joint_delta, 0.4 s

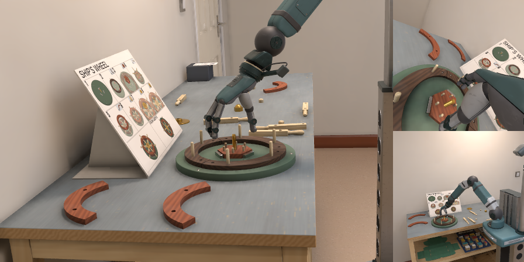R joints 60 37 98 8 0, 382 -538 80, 0 -1 -100, 49 -87 1, 90, tips 15 -6 124, 24 99 125, 6 99 125. Torso joints 597. Base. Camera 1647 -349 417, -94 -21 -25, -20 98 -7

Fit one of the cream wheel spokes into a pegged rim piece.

R500454487560500499t500500500i500500500m500500500 B500500500
